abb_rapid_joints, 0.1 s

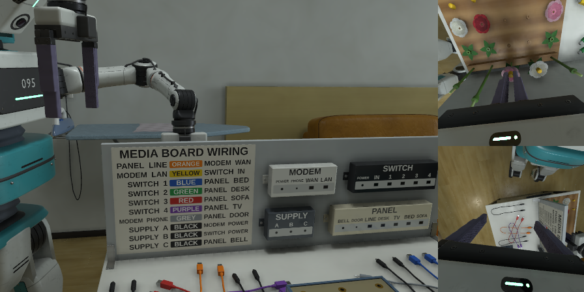R joints 141 38 -104 108 -47 97 -113, 342 -150 452, 0 0 -100, 0 100 0, 128. L joints 99 47 -108 102 96 -69 -19, 474 192 173, 4 -14 -99, 95 30 0, 13. Torso joints 402. Base. Camera 692 -777 538, -12 97 -23, 99 13 2
T_ROB_R: MoveAbsJ [141.1,38.1,-103.6,107.8,-46.7,96.8,-112.6], vmax, fine, tool0;
T_ROB_R: g_MoveTo 128.0;
T_ROB_L: MoveAbsJ [98.7,46.6,-108.3,102.0,96.5,-69.2,-19.3], vmax, fine, tool0;
T_ROB_L: g_MoveTo 12.5;
Set_torso [401.6];
Set_base [0.0,0.0,0.0];

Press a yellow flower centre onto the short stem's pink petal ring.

T_ROB_R: MoveAbsJ [141.1,38.1,-103.6,107.8,-46.7,96.7,-112.6], vmax, fine, tool0;
T_ROB_L: MoveAbsJ [100.0,43.5,-108.8,101.1,97.7,-68.8,-17.5], vmax, fine, tool0;
T_ROB_L: g_MoveTo 0.0;
Set_base [0.0,0.1,0.0];
